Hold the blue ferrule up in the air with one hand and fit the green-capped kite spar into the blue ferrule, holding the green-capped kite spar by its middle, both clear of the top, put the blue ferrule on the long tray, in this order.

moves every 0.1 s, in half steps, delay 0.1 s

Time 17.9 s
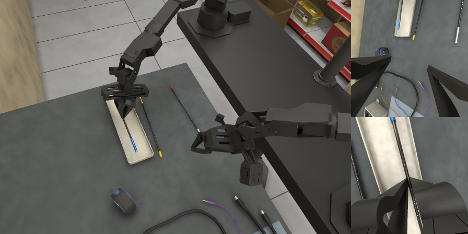C557 R461677364478591466416465460005 L523643321440579512577553536066

R496522501
R496512501
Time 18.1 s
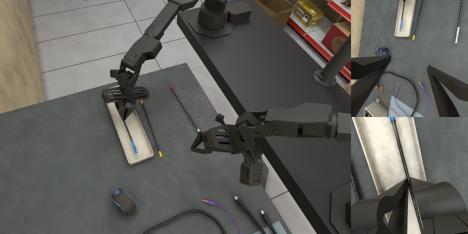C557 R461681364479592466415466459005 L523643321440579512577553536066

R494492497496502501500
R493474496494502503500
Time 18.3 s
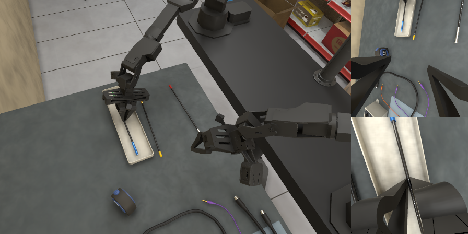C557 R461683364479592466415466459005 L523643321440579512577553536066

R493470496
R493468496
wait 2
R492458491493502504510
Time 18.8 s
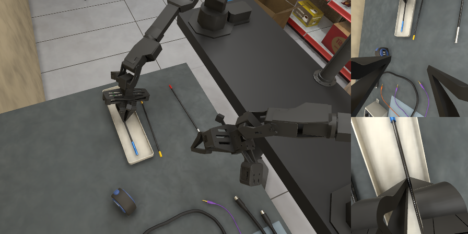C557 R461683364479592466415466460005 L523643321440579512577553536066

R490450490491502505509
R490448487
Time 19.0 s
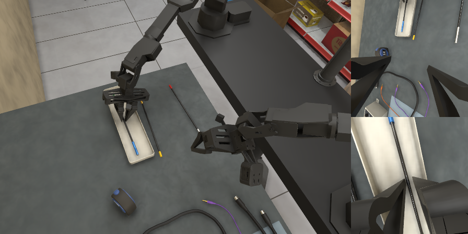C557 R461682364479592466415466460014 L523643321440579512577553536066

R489444486
R489432486
